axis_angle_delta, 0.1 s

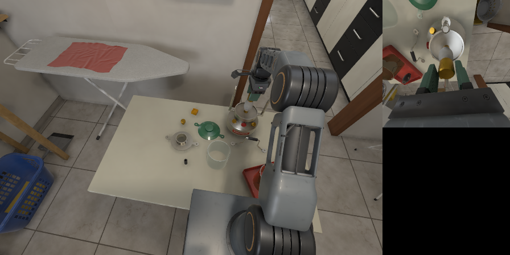R 621 -12 232, 0 0 -100, 100 10 0, 38. Base. Camera 11 177 812, 56 8 -83, 15 -99 0

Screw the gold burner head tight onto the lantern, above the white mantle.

position: 0.0 0.0 0.1; rotation: 0.00 0.00 1.00 26.9
base: 0.0 0.0 0.0
